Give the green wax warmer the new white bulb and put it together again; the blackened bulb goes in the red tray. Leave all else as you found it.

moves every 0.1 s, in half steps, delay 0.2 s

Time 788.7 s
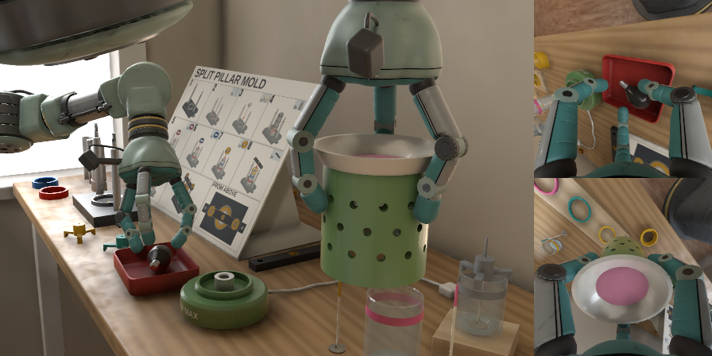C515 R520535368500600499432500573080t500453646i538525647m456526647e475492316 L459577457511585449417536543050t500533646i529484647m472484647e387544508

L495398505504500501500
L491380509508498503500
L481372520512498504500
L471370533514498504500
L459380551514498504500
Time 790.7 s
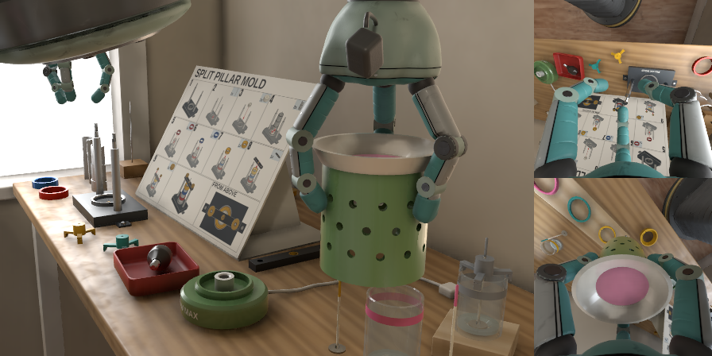C515 R520535368500600499432500573080t500453646i538525647m456526647e475492316 L415534517504598480412513546050t500533646i529484647m472484647e346501529

L417498608516498504500
L417498608514496504500
L417498608516496504500
L417498608516498504500
Rt499516497m537486488 L420500604516498504500
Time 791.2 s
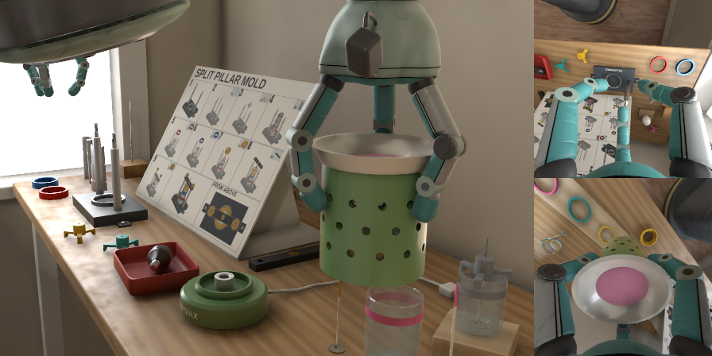C515 R520535368500600499432500573080t500453646i538525647m456526647e475492316 L398534540502599490411507546050t500533646i529484647m472484647e332498529

L424504599514498502500
L439508577512498502500
L457512553
L476510527
L489504511
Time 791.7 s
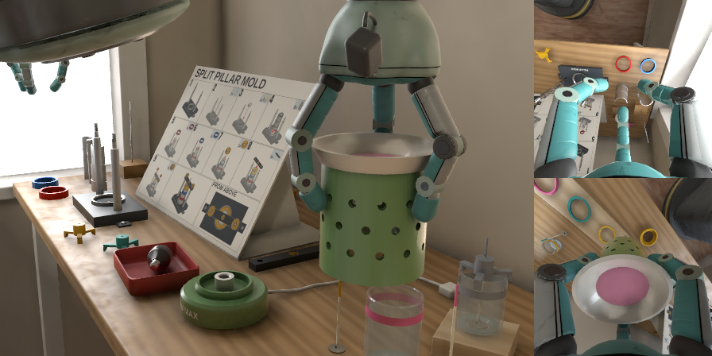C515 R520535368500600499432501573080t500453646i538525647m457527646e475492316 L384535559501600498411501545050t500533646i529484647m472484647e324498528

hold
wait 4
L501496496
hold
hold
L499498496
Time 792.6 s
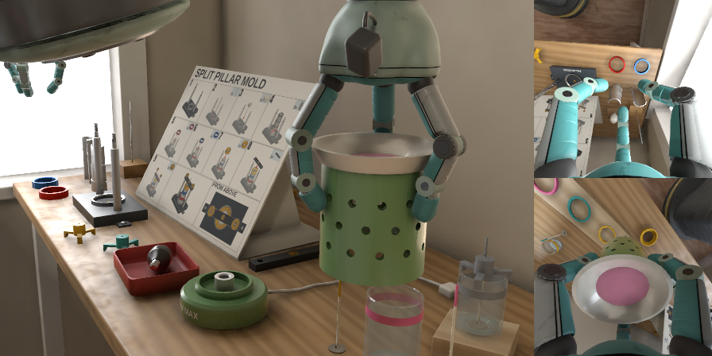C515 R520535368500600499432501573080t500453646i538525647m457527646e475492316 L383536560500600499411501545050t500533646i529484647m472484647e323498528

hold
hold
hold
B503503495
B512511482
B524522463
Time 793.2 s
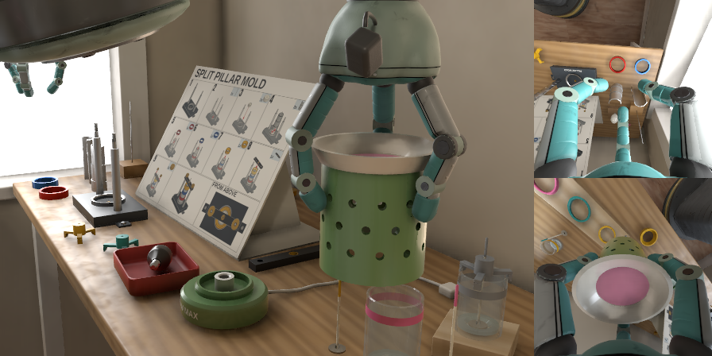C515 R520535368500600499432501573080t500453646i538525647m457527646e475492316 L383536560500600499411501545050t500533646i529484647m472484647e324499529

R503498506500500500500t499516498i467490490m536484489 L503504506500500502500 B534530449
Rt499516498 B538533444
Rt499516497 B536530449
B526523462
B512511481
